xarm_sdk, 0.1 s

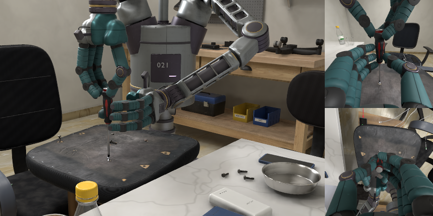R 849 -256 214, 0 0 -100, -57 -82 0, 20, tips 0 -23 230, 37 8 232, 0 25 234, -37 17 234. L 827 -238 121, 75 -67 -1, -67 -75 0, 19, tips 0 27 232, 37 -25 234, 0 -20 234, -37 -14 234. Camera 2074 -177 461, -97 8 -25, 8 100 1
right.set_servo_cartesian([849.3, -256.2, 213.9, -180.0, 0.0, -34.8])
right.set_gripper_position(85)
right.move_thumb(0.0, -23.4, 230.2)
right.move_index(36.8, 8.1, 232.4)
right.move_middle(0.0, 25.0, 234.2)
right.move_ring(-36.8, 16.8, 233.6)
left.set_servo_cartesian([827.0, -237.9, 121.2, -179.2, -89.6, -42.5])
left.set_gripper_position(79)
left.move_thumb(0.0, 26.9, 232.3)
left.move_index(36.8, -25.1, 234.0)
left.move_middle(0.0, -20.2, 234.5)
left.move_ring(-36.8, -13.7, 234.2)

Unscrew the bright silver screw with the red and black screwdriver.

right.set_servo_cartesian([849.9, -248.2, 211.0, -179.7, -0.1, -7.3])
right.set_gripper_position(23)
right.move_thumb(0.0, -16.6, 228.3)
right.move_index(36.9, 7.7, 232.2)
right.move_middle(0.0, 19.0, 232.2)
right.move_ring(-36.9, 13.1, 232.3)
left.set_servo_cartesian([827.4, -238.2, 121.1, -168.0, -89.5, -53.9])
left.set_gripper_position(14)
left.move_thumb(0.0, 22.3, 230.7)
left.move_index(36.9, -23.0, 233.5)
left.move_middle(0.0, -18.5, 234.0)
left.move_ring(-36.9, -12.4, 233.4)
